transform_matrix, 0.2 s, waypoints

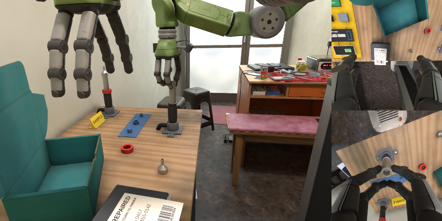R 425 -130 179, 1 1 -100, 26 97 1, 17, tips 18 -17 146, 18 17 147, -18 7 143, -18 -6 143. L 434 304 303, 0 0 -100, 0 -100 0, 126, tips 18 74 147, 18 -74 147, -18 -74 147, -18 74 147. Base. Camera 251 620 374, 23 -91 -36, -97 -23 -3
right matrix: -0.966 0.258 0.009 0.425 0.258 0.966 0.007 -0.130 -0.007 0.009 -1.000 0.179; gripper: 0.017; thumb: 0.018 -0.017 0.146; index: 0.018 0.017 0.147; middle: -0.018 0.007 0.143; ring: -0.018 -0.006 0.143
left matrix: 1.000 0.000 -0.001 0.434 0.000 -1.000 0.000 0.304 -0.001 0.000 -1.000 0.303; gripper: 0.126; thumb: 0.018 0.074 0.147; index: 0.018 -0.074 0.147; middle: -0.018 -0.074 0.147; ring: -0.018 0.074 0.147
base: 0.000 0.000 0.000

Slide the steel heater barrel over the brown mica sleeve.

right matrix: -0.971 0.241 0.008 0.425 0.241 0.971 0.007 -0.130 -0.006 0.009 -1.000 0.179; gripper: 0.003; thumb: 0.018 -0.014 0.145; index: 0.018 0.013 0.146; middle: -0.018 0.006 0.143; ring: -0.018 -0.005 0.143
left matrix: 1.000 0.000 -0.002 0.434 0.000 -1.000 0.000 0.304 -0.002 0.000 -1.000 0.303
